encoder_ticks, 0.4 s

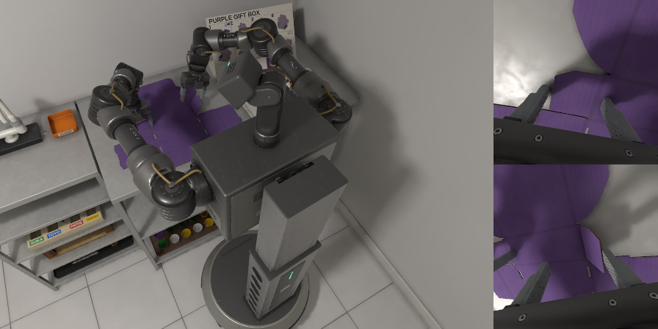R joints 99 6 -114 64 -58 24 -22, 637 -52 79, 2 26 -97, -7 -96 -26, 80. L joints 94 10 -121 54 -66 21 -46, 655 192 14, 1 -2 -100, -7 -100 2, 80. Torso joints 720. Base. Camera -370 346 1091, 47 -33 -82, -54 -84 3
3177,2118,750,2775,1385,2326,1803,80,3118,2158,677,2665,1294,2286,1527,80,720,0,0,2048

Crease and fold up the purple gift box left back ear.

3109,2158,820,2787,1490,2309,1799,35,3111,2145,670,2651,1294,2290,1524,81,719,0,0,2049
